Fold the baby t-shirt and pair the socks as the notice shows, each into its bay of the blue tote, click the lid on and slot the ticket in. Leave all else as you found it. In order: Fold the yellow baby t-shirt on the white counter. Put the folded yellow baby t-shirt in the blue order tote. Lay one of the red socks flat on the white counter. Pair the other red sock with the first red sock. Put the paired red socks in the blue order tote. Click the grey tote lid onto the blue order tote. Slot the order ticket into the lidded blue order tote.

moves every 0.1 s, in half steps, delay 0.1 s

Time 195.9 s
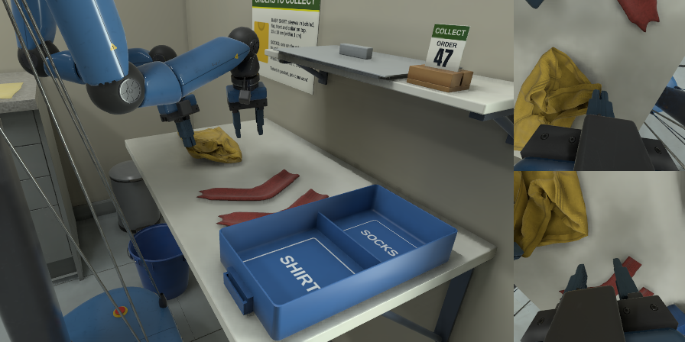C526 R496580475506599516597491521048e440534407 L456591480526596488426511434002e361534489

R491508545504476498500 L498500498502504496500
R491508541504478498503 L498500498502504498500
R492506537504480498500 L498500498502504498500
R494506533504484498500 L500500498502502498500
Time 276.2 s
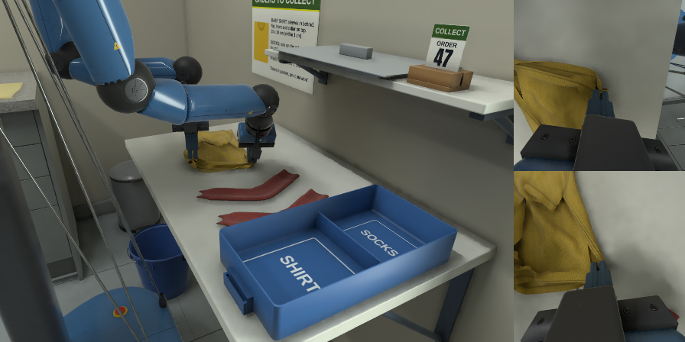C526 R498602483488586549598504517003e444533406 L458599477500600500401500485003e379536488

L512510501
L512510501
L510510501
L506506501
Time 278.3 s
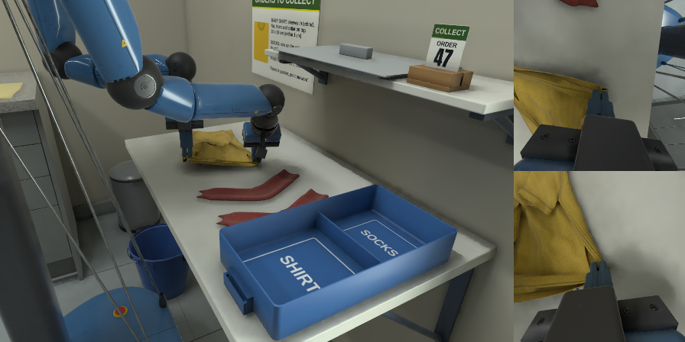C526 R502603485488586549598504517003e447532409 L454596474500600500401500485003e376536488

L502500498
L506502497
L512502497
L514502496
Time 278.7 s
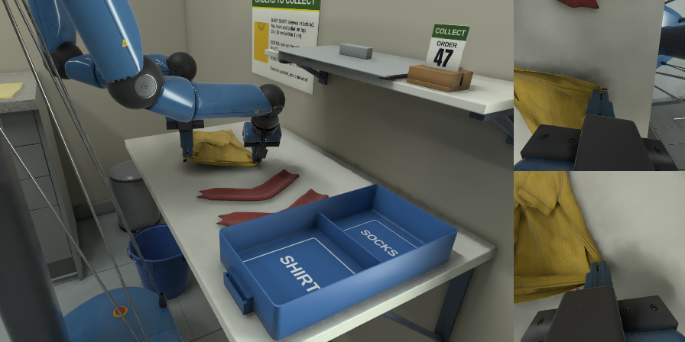C526 R502603485488586549598504517003e447532409 L455596473500600500401500485003e377536488

L514502496
L516502498
L514504498
L512506499
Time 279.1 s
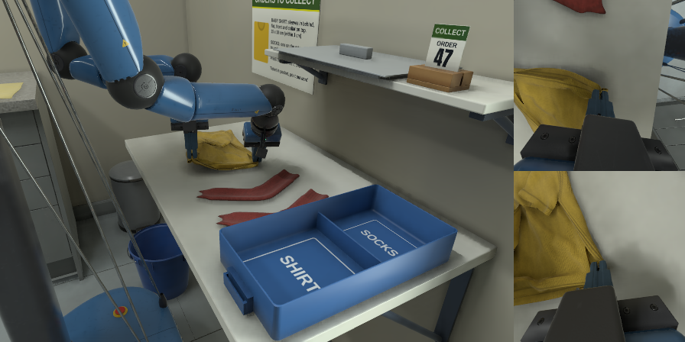C526 R502603485488586549598504517003e447532409 L458596473500600500401500485003e380535488

L512504499
L512504499
L512506499
L512508499
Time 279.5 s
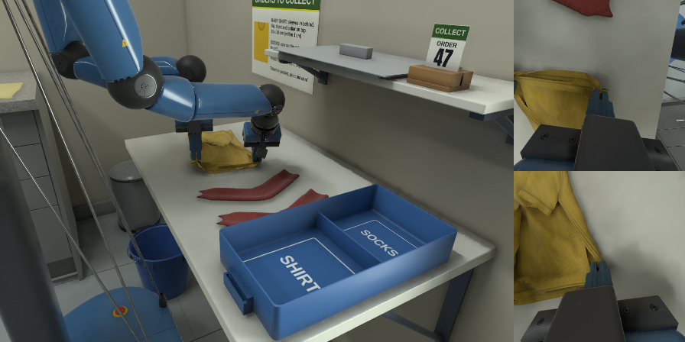C526 R502603485488586549598504517003e447532409 L461598472500600500401500485003e383535487

L510508501
L510506501
L512508499
L512510499
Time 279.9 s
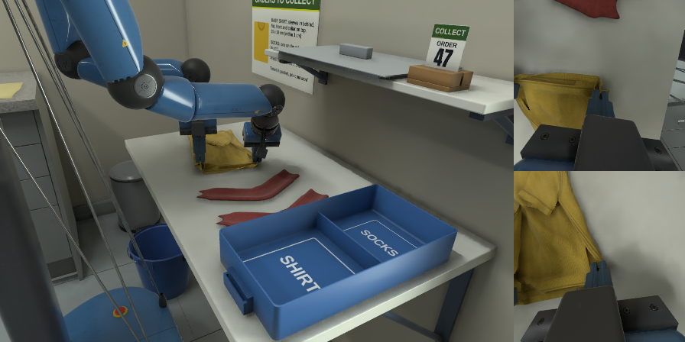C526 R502603485488586549598504517003e447532409 L464599472500600500401500485003e385535487

L510510501
L510508501
R500500500 L506504501
hold
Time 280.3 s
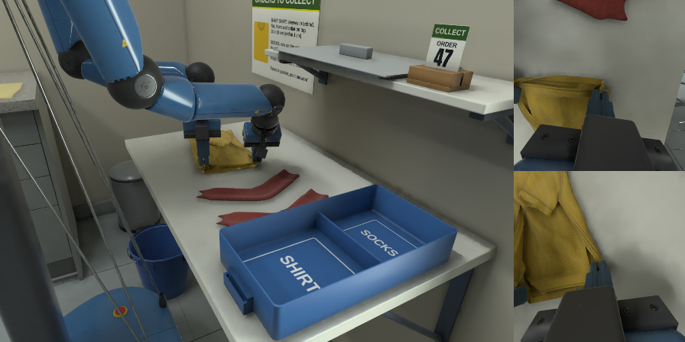C526 R502603485488586549598504517003e447532409 L466602472500600500401500485003e388535486

hold
hold
L506500499
L510502499
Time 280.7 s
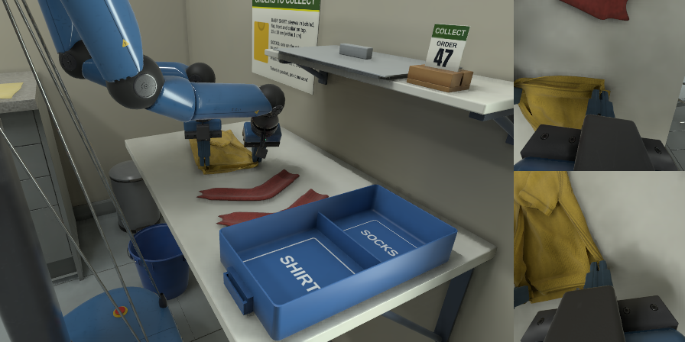C526 R502603485488586549598504517003e447532409 L466602473500600500401500485003e388535486

L510500499
L506500499500500500514
L502500500500500500513
hold
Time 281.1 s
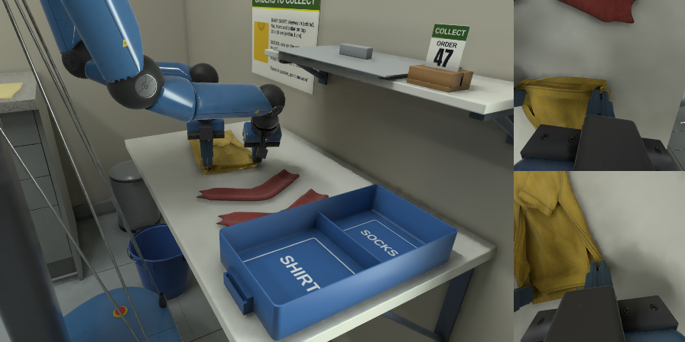C526 R502603485488586549598504517003e447532409 L468602472500600500401500484003e390535486

hold
L500498500500500500513
hold
L500496500500500500529
L498496498
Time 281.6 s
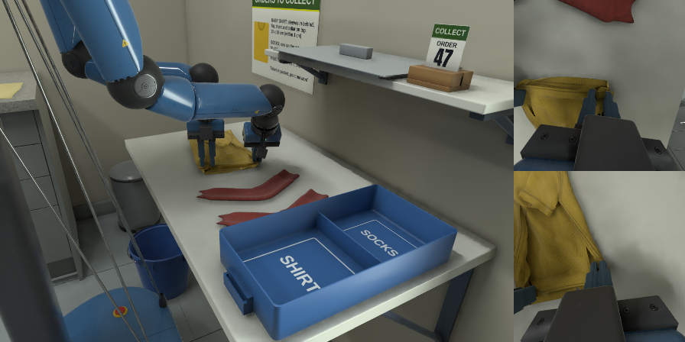C526 R502603485488586549598504517003e447532409 L468602472500600500401500484016e390535486

L496494498500500500540
L496494500500500500534
L498494500
hold
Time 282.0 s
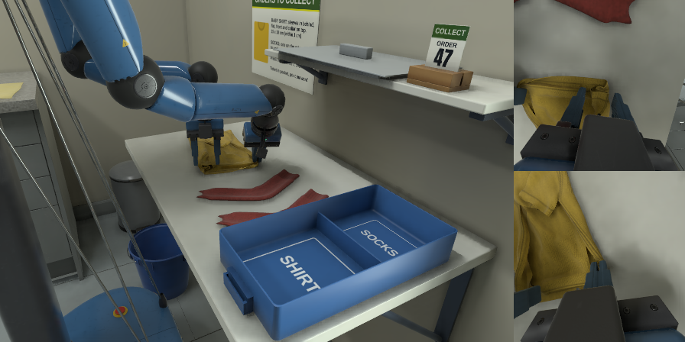C526 R502603485488586549598504517003e447532409 L467601472500600500401500484055e389535486

L500498500
hold
hold
L494500501503500488496
L488500501505500475491
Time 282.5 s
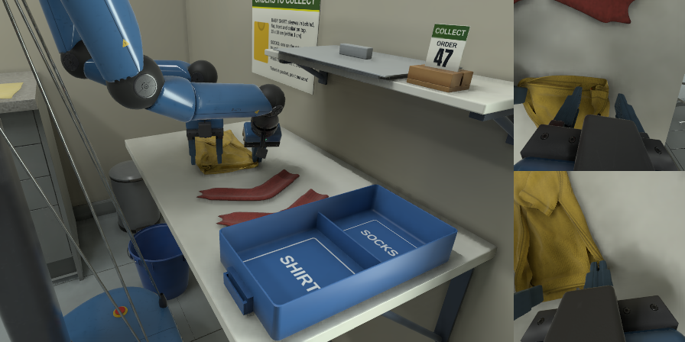C526 R502603485488586549598504517003e447532409 L468600472501600500401501484060e389535486

L486500504505500473500
L492498503503500473487
L494500503503500473500
L496500502505500471495
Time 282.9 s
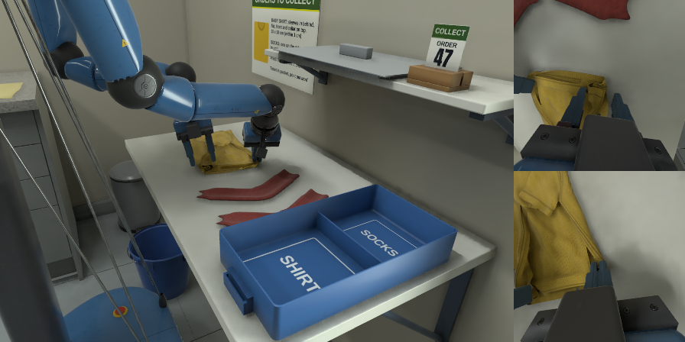C526 R502603485488586549598504517003e447532409 L465600473521598503404521484047e377536488

L498500500505502471500
L500500500503502473500
L504500500502500484500
L508498501
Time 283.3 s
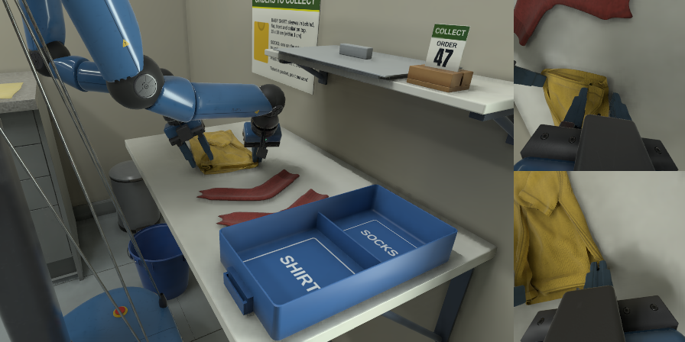C526 R502603485488586549598504517003e447532409 L465600473540592506409540486042e366535491

L514498502
L519498504
L519498506
L519498504
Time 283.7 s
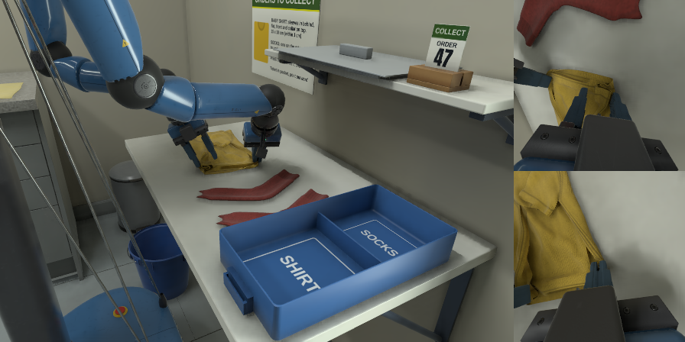C526 R502603485488586549598504517003e447532409 L468600474540591506410541486042e368535491

L518498502
L518496502
L521496504
L521496504
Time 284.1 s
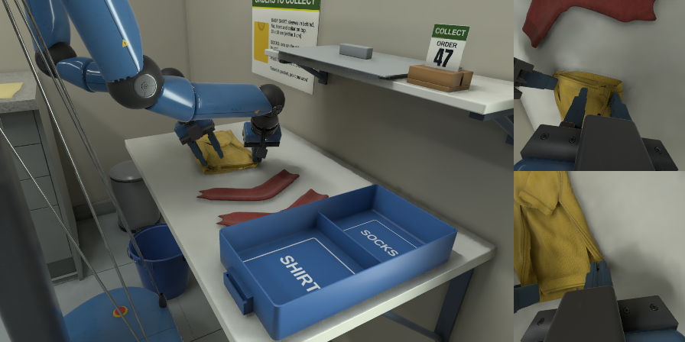C526 R502603485488586549598504517003e447532409 L472599474541591506410541486042e371535490

L520498502
L518498502
L516500502
L516500502
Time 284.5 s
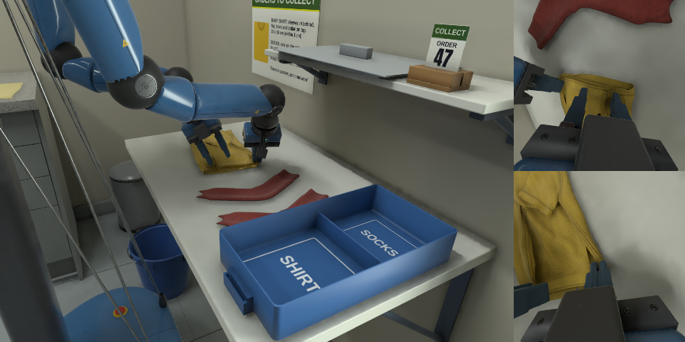C526 R502603485488586549598504517003e447532409 L477599475540591506410541486042e375536489

L516502502
L514504502
L514504500
L514504500
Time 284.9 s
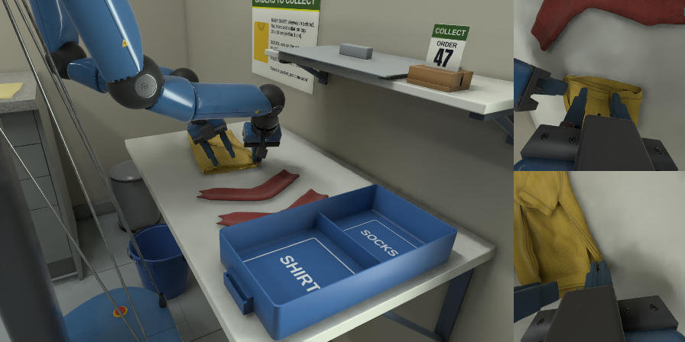C526 R502603485488586549598504517003e447532409 L480600476540591506410541486042e379536488

L508504501
hold
hold
hold
L496490500
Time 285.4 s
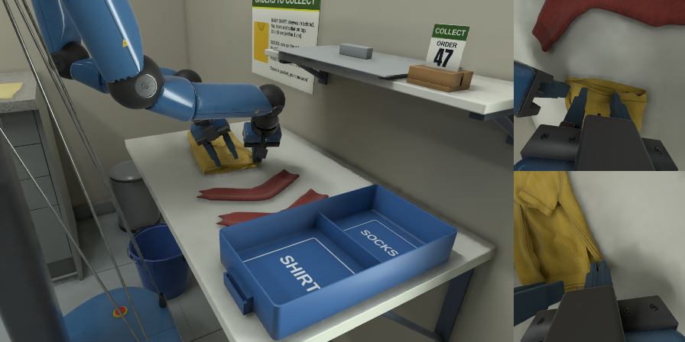C526 R502603485488586549598504517003e447532409 L482601476540591506410541486042e380535487

L494482501
R500498500 L494480501
L494480505500500502500
R500498500 L493480513499500506500
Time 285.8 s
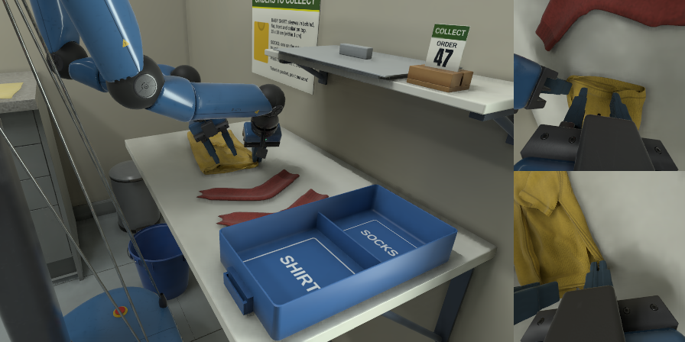C526 R502603485488586549598504517003e447532409 L481598476540591506410541486042e379536488

R500496500 L490480521499500510500
R498494498 L488480534497500512500
R496494498502500500500 L485482544497500512500
R492492499504500500500 L482482554499500512500
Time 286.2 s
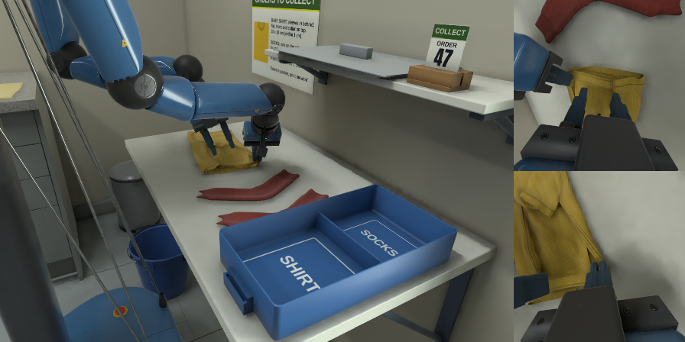C526 R502602485488586549598504517003e447532409 L479593480534594505407535486042e379536488

R490488497504500502500 L479482559500500514500
R487486495504500502500 L479482559498498514500
R485484496 L480484557497498512500
R481484496504500502500 L484486550500500514500
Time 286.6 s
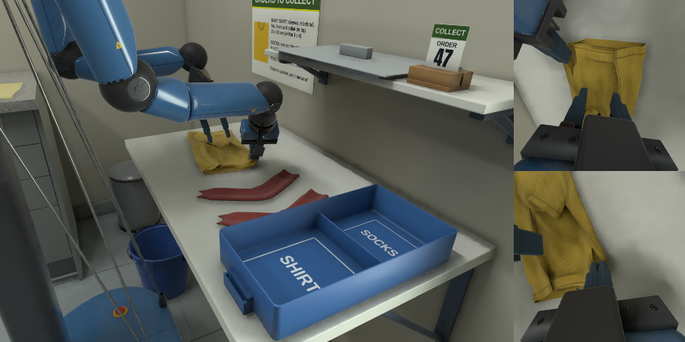C526 R500600484488585552599504517003e445533407 L475589493525597504404525485042e380535488

R479484494504500502500 L487488542500500514500
R479484492504500502500 L492488535499500510500
R481484494504500500500 L491490529499500506500
R479488494504500500500 L493490527500500504500
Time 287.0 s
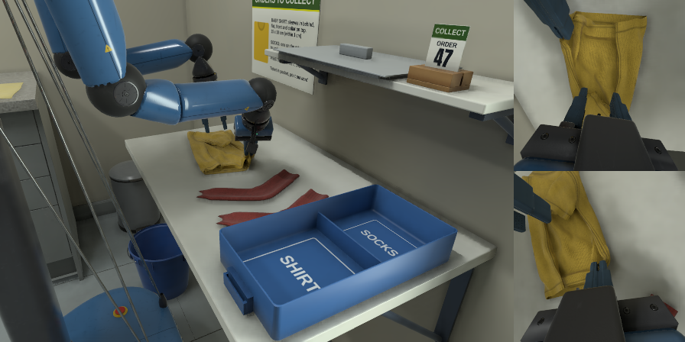C526 R495596483487583554599504516003e440534403 L472587503516599503403516485042e383535489

R479488494 L493490525501500506500
R479492494504500502500 L495490525499500506500
R481496496 L495490525498498504497
R483500496502498502500 L495492525500500504500
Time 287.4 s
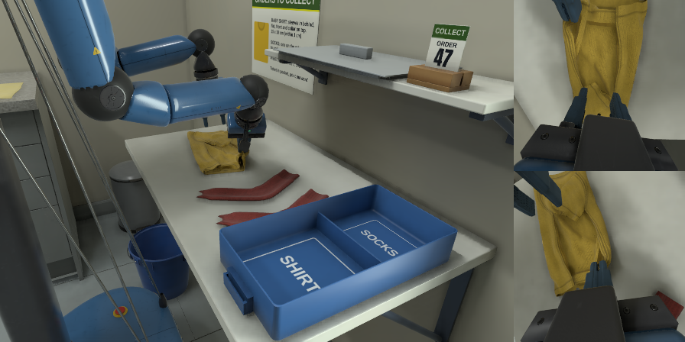C526 R491594482488582556599504516003e436535400 L470585508512599502402513485042e385535490

R483500496500498502500 L495492523501500506500
R481502496 L494492521499500506500
R481506496500500502500 L494492521498500504500
R481510496500498504500 L496494519500500504500
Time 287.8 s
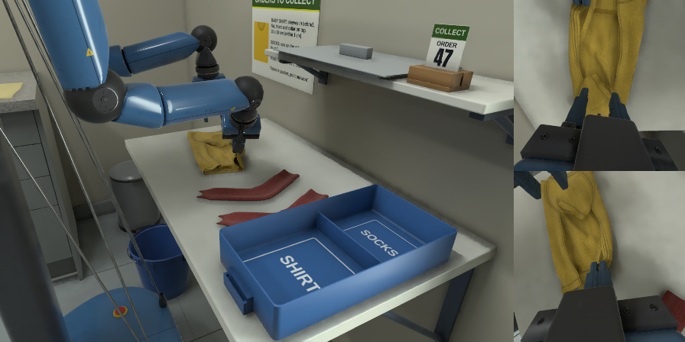C526 R487594481486581557598505517003e433535398 L469583514509600501402509485039e388535491

R483510496 L498494516501500506500
R483512496498500502500 L498494516499500506500
R481514496498500502500 L500494514499500506497
R481516496 L499496512
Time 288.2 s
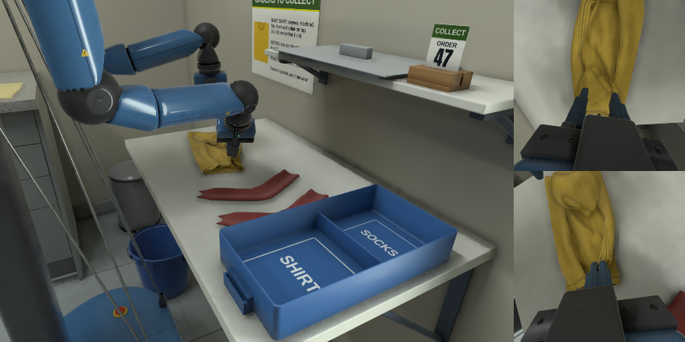C526 R483596480484581556598507517003e432535397 L468581518505600501401505485039e390534493

R481516496500498502500 L501496510500500504500
R481518496 L501496508499500506500
R481518496498500502500 L503498506499500506500
R488512497
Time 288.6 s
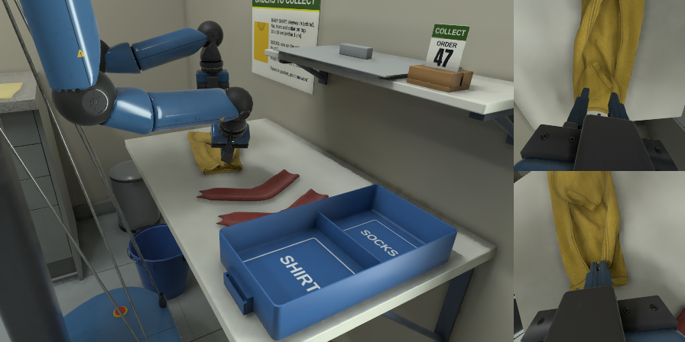C526 R479600479483581556598508518003e430535396 L469581520501600500401501485036e393534494

hold
R500500500
R500500500
hold
R498500498
R496500496
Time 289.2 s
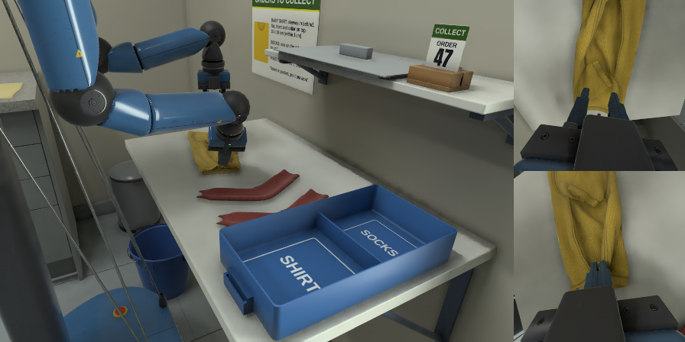C526 R478602479482581555598509518003e430536396 L469581520500600500401500485036e394534494

R496500496
R496500498500500500514
R500500500500500500506
R502498500500498500513
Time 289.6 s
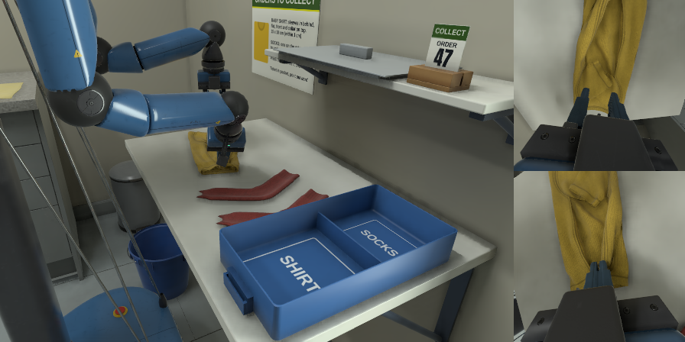C526 R477602479483581555598509518003e429536395 L469581520500600500401500485036e394534494

R504498500
R504498500500500500517
R502492500
R500486498500500500509
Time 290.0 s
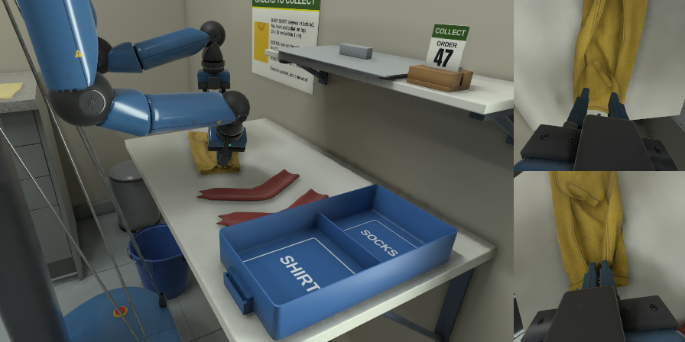C526 R478602479482581555598509518015e429536395 L469581520500600500401500485036e394534494

R497482494
R499480494
R499480494496500496500
R499478492489500495505
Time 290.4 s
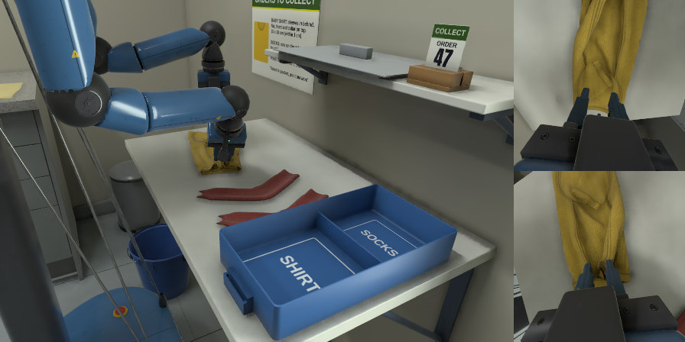C526 R478598478482581555598509518024e428536394 L469581520500600500401500485036e394534494

R499480490487500493500
R501480490487500493500
R499480488487500493500
R498478484487502491504
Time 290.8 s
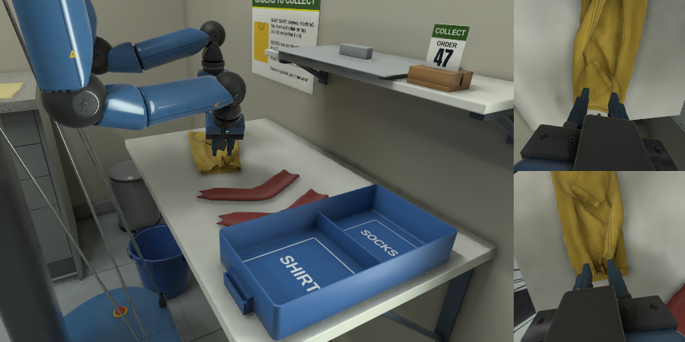C526 R478593476486587548598506517029e427536393 L469581520500600500401500485036e394534494

R500478482487502491500
R500478484487500493503
R500478482487500493500
R500478482487500493500
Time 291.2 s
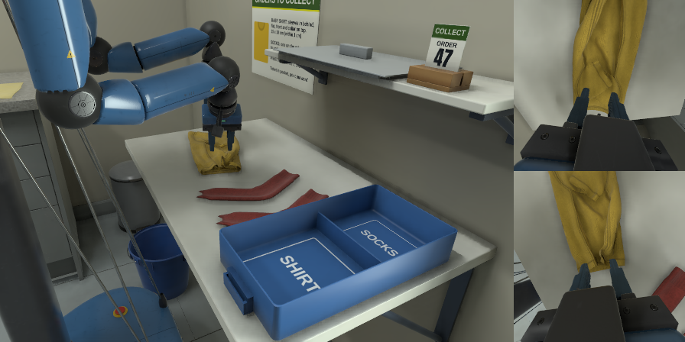C526 R477589472492592539599502516036e426536392 L469581520500600500401500485036e394534494

R499486488
R500496496
hold
hold
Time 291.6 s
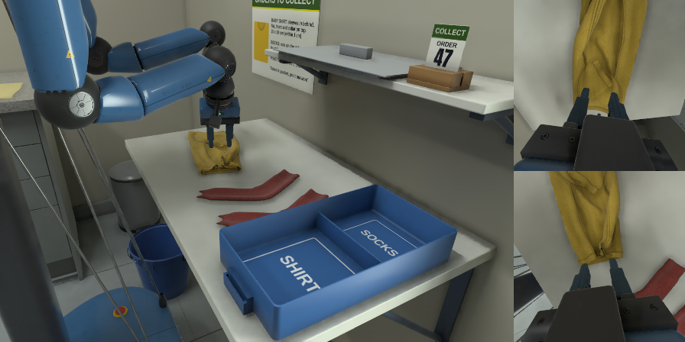C526 R477586470495594534599500516036e425536392 L469581520500600500401500485036e394534494

R501506508496500498497
R502514516492500499495
R503518522490500499500
R501520524488500497500
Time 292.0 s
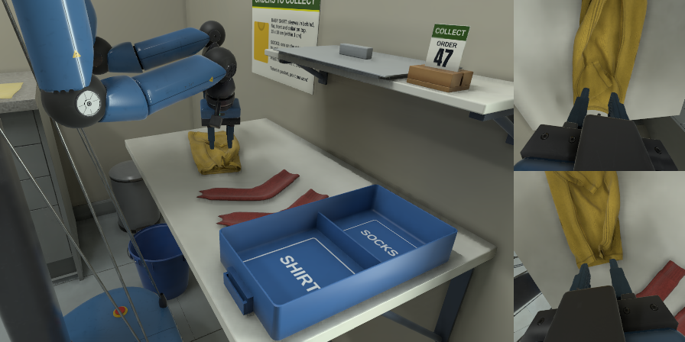C526 R478588472495595530599500516036e427536394 L469581520500600500401500485036e394534494

R501520522486500498500
R500522520484500498493
R502522518484500498500
R502522514486500498500
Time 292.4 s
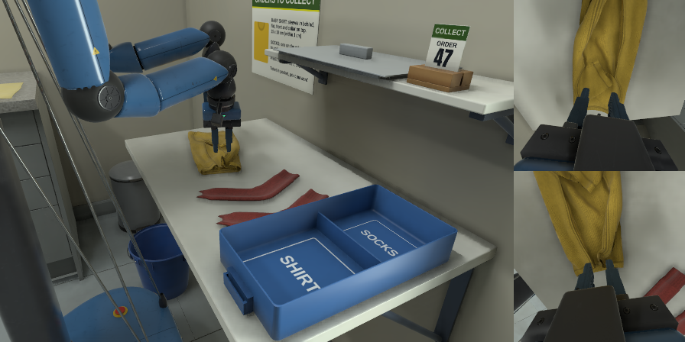C526 R478593477497598519599500516024e432535400 L469581520500600500401500485036e394534494

R501520508492500497500
R498520504
R498520502
R498518502
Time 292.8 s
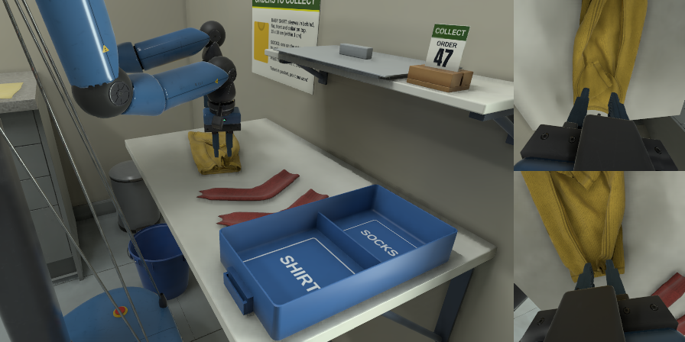C526 R478598478498599514599500516024e434535404 L469581520500600500401500485036e394534494

R500516502
R500514502
R500512502
R500510500
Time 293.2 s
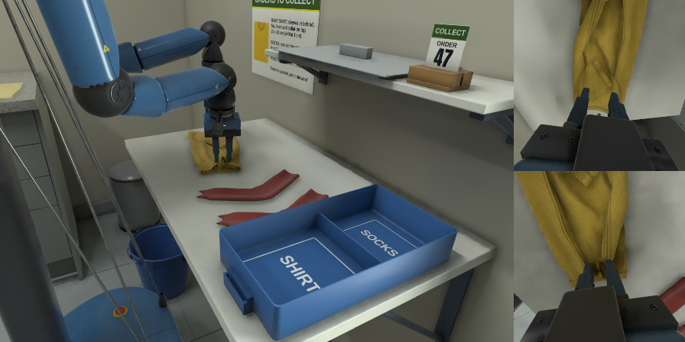C526 R478601479498599514599500516024e435534405 L469581520500600500401500485036e394534494

hold
hold
hold
R498502500500502500497
R498502500500502500493
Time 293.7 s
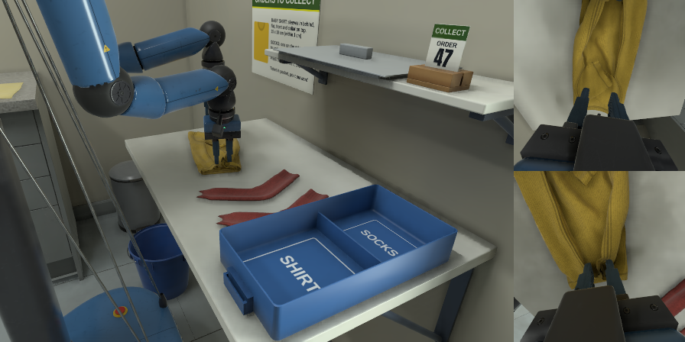C526 R478602479498599514599500516024e435534405 L469581520500600500401500485036e394534494

R500502500
R500502500500498500490
R500502500500498500490
R500500500500500500497
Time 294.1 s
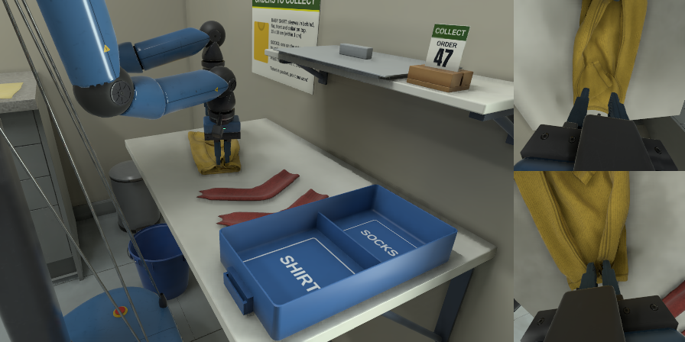C526 R478603479498599514599500516012e435534405 L469581520500600500401500485036e394534494

hold
hold
R500500500
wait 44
R500500500500500500496
hold
hold
hold
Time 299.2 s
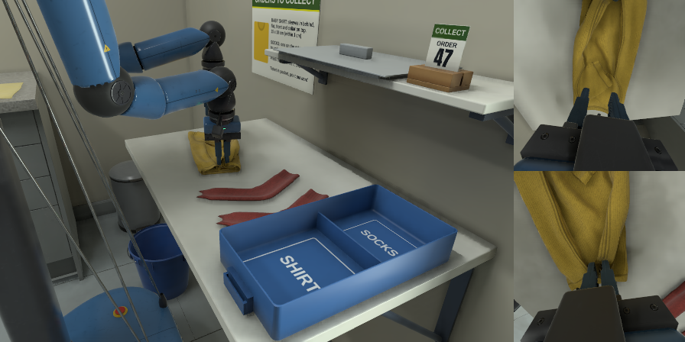C526 R478603479498599514599500516008e435534405 L469581520500600500401500485036e394534494

R500498500500500500495
hold
R500500500
hold
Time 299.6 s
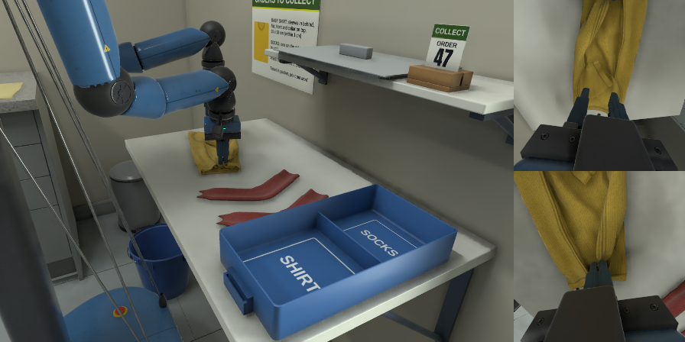C526 R478603479498599514599500516003e435534405 L469581520500600500401500485036e394534494

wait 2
R500496498504488500500
R500492498506478497500
R500490498507474495500
R498490496507472495500
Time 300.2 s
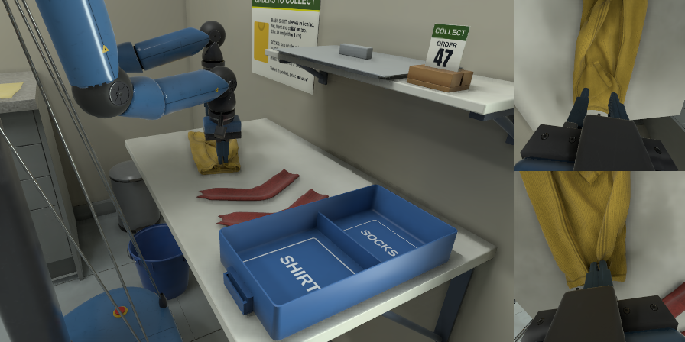C526 R478602479498599516597499524003e434535404 L469581520500600500401500485036e394534494

R498492496508472497500
R498492496508474497500
R500494496507474495500
R500496496507472495500
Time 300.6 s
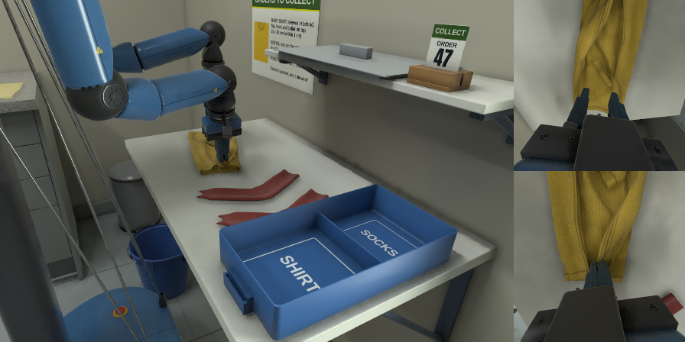C526 R478600478497598521590494543003e433535401 L469581520500600500401500485036e394534494

R498498496507472495500
R498500496509474493500
R497500494511474491500
R497500494511472491500
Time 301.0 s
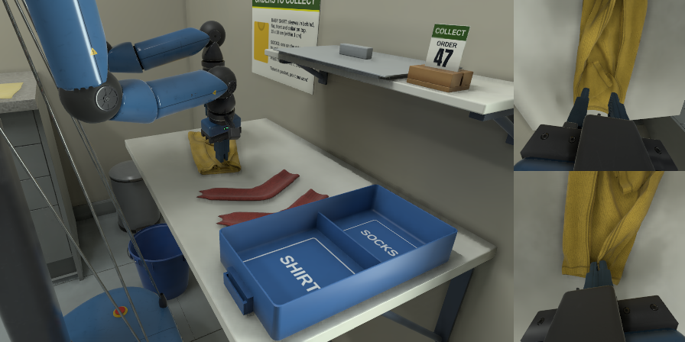C526 R477600477496596526579487560003e431535399 L469581520500600500401500485036e394534494

R497500494511472491500
R497498494511474491500
R495500493509474491500
R495500493509472493500
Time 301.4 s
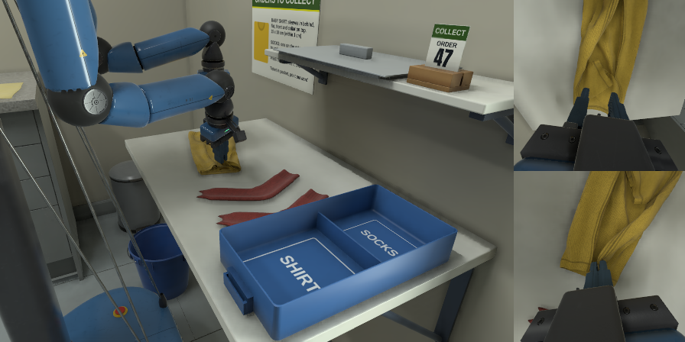C526 R477600476497594534564476573003e428536395 L469581520500600500401500485036e394534494

R497500494511472493500
R497500494511474491500
R497500494509474491500
R498498496509474491500
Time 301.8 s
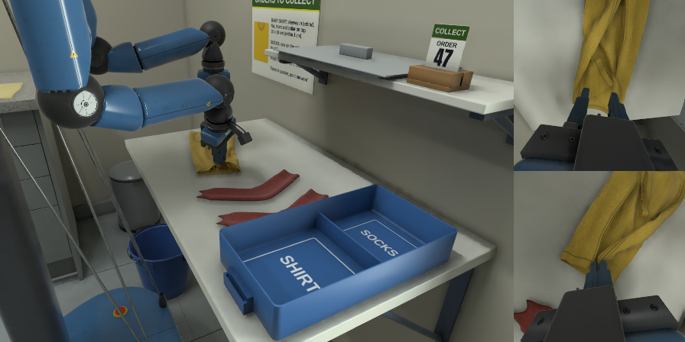C526 R476600474495592540546467582003e426536392 L469581520500600500401500485036e394534494

R495500494511476491500
R497500494511478491500
R498502496511478491500
R498502496509478489500
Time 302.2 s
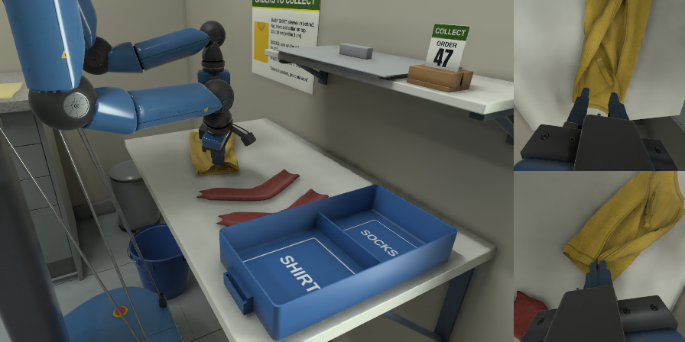C526 R475600473493589546527458586003e424535390 L469581520500600500401500485036e394534494

R498504496509480489500
R500504496511480489500
R498504496511480489500
R498504496511480489500
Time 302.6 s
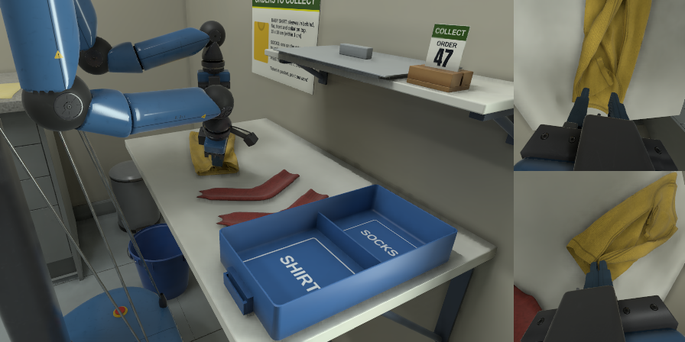C526 R475601473493586551509450586003e422535389 L469581520500600500401500485036e394534494

R500504496509480489500
R498504498509482491500
R498502498506488495500
hold
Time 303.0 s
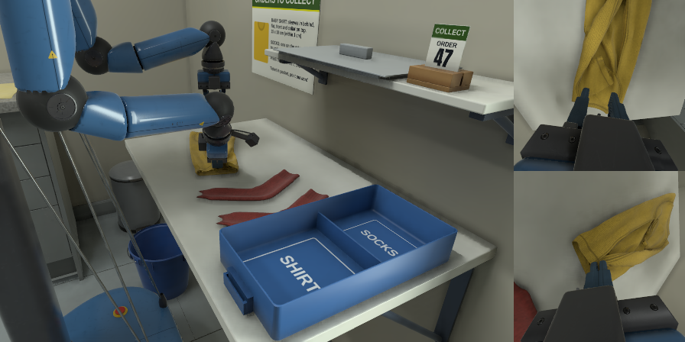C526 R475602472492582556493443582003e421535388 L469581520500600500401500485036e394534494

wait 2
R500500500
R500502500
hold
R500500500500500500514
